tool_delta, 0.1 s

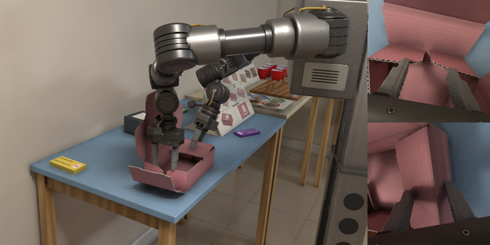R 69 558 1367, -36 90 -24, 32 36 88, 47. L -33 546 1175, 1 100 -1, -89 1 45, 56. Base. Camera 629, 2 33 95, 100 -5 0

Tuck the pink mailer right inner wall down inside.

R506504517483509497497 L500500507501500500501 B500500500
